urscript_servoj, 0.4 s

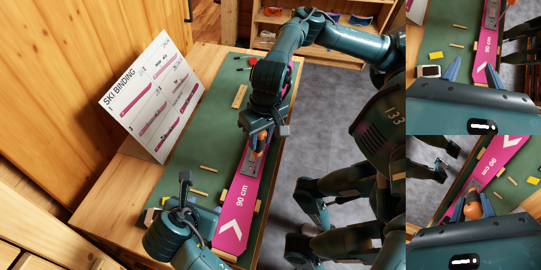R joints 106 -5 -84 79 -74 97 -54, 381 117 211, -1 2 -100, 65 76 0, 33. L joints 79 68 -68 86 -58 91 -71, 462 316 168, -2 -62 -79, -100 4 0, 56. Torso joints 360. Base. Camera 338 536 745, 28 -57 -77, -93 -36 -7
servoj([1.8587, -0.0927, -1.4646, 1.3747, -1.2884, 1.6862, -0.9378]) # right
rq_move(179) # right
servoj([1.3875, 1.1931, -1.1798, 1.5092, -1.0138, 1.5870, -1.2364]) # left
rq_move(125) # left
set_torso([0.360])
set_base([0.000, 0.000, 0.0000])

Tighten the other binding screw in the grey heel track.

servoj([1.9225, -0.0836, -1.5427, 1.3895, -1.2226, 1.6108, -0.1647]) # right
rq_move(255) # right
servoj([1.3895, 1.1917, -1.1792, 1.5069, -1.0136, 1.5894, -1.2358]) # left
set_torso([0.359])
set_base([0.000, 0.000, -0.0001])
